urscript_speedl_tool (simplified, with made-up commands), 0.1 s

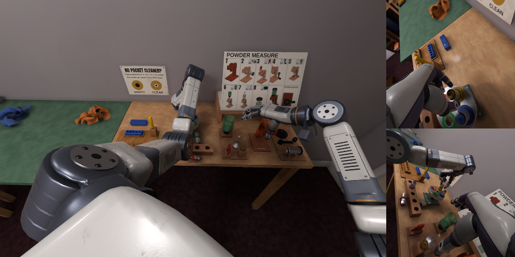R 241 429 412, -26 94 22, -71 -34 62, 96, tips 15 -12 123, 21 106 124, 4 106 125, -13 107 122, -28 104 102. L -54 532 639, 22 97 5, 97 -22 4, 19, tips 15 -23 125, 15 -71 126, 6 -43 74, -10 -40 66, -21 -39 60. Base. Head 42 47. Camera 1485, 0 73 68, 100 0 0

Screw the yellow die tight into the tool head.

right: speedl(in_tool([0.000, 0.000, 0.000, 0.00, 0.00, 0.00]), a=5)
right: rq_move(0)
right: set_thumb([0.000, 0.000, 0.000])
right: set_index([0.000, 0.000, 0.000])
right: set_middle([0.000, 0.000, 0.000])
right: set_ring([0.000, 0.000, 0.000])
right: set_little([0.000, 0.000, 0.000])
left: speedl(in_tool([0.000, 0.000, 0.000, 0.00, 0.00, 0.00]), a=5)
left: rq_move(204)
left: set_thumb([0.000, 0.000, 0.000])
left: set_index([0.000, 0.000, 0.000])
left: set_middle([0.000, 0.000, 0.000])
left: set_ring([0.000, 0.000, 0.000])
left: set_little([0.000, 0.000, 0.000])
set_base([0.000, 0.000, 0.00])
set_head([0.00, 0.00])
